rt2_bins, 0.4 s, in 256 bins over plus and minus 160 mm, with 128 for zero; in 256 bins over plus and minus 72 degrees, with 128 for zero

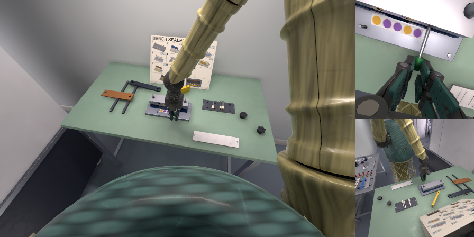R 597 -13 75, -1 0 -100, -24 -97 0, 13. Base. Head -3 54. Camera 123 -4 695, 59 -3 -81, -5 -100 0

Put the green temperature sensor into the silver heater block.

0 148 124 128 128 128 128 235 128 128 128 128 128
